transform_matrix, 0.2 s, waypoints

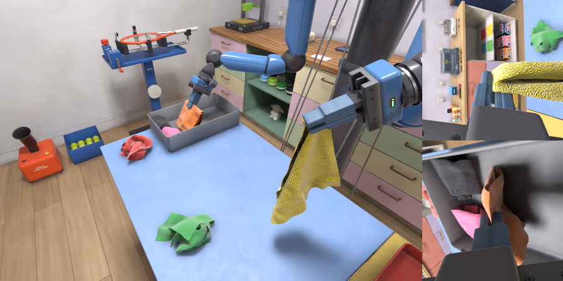R 436 -402 104, 60 0 -80, -80 0 -60, 3. L 527 222 385, 72 -50 -47, -43 19 -88, 5. Base. Camera 850 402 607, -42 -66 -62, -83 56 -3
right matrix: 0.004 -0.800 0.600 0.436 -1.000 -0.002 0.004 -0.402 -0.002 -0.600 -0.800 0.104; gripper: 0.003
left matrix: -0.535 -0.434 0.725 0.527 -0.841 0.194 -0.504 0.222 0.078 -0.880 -0.469 0.385; gripper: 0.005
base: 0.000 0.000 0.000

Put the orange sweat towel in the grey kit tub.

right matrix: 0.004 -0.810 0.586 0.425 -1.000 -0.004 0.001 -0.402 0.001 -0.586 -0.810 0.103; gripper: 0.000
left matrix: -0.535 -0.435 0.725 0.527 -0.841 0.194 -0.504 0.222 0.078 -0.879 -0.470 0.385; gripper: 0.000
